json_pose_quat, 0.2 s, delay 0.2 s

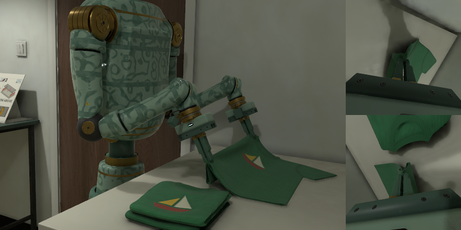R 416 -143 878, 46 0 -89, -89 0 -46, 4. L 416 283 876, 45 1 -89, 89 1 45, 5. Base. Camera 839 -1151 1165, -47 87 -15, 88 48 3
{"right": {"position": [0.416, -0.143, 0.878], "rotation": [0.166, -0.689, 0.686, -0.166], "gripper": 0.004}, "left": {"position": [0.416, 0.283, 0.876], "rotation": [0.162, 0.685, 0.690, 0.167], "gripper": 0.005}, "base": [0.000, 0.000, 0.000]}

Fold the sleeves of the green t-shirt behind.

{"right": {"position": [0.414, -0.144, 0.876], "rotation": [0.169, -0.688, 0.686, -0.169], "gripper": 0.006}, "left": {"position": [0.414, 0.284, 0.873], "rotation": [0.162, 0.685, 0.689, 0.171], "gripper": 0.006}}
